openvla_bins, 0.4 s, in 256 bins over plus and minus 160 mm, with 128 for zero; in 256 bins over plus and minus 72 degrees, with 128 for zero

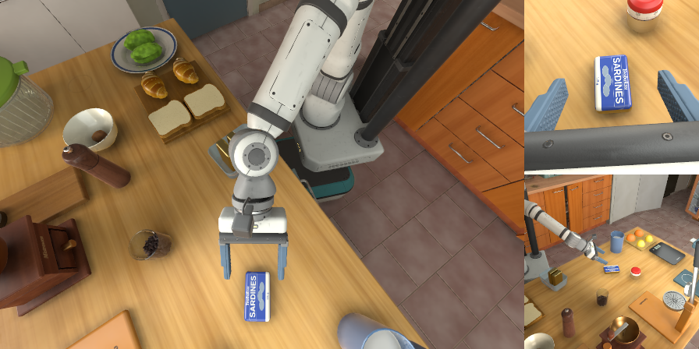R -15 179 390, 0 96 28, -100 0 2, 88. Camera 551, -1 -37 -93

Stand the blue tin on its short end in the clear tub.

129 133 138 128 128 128 204
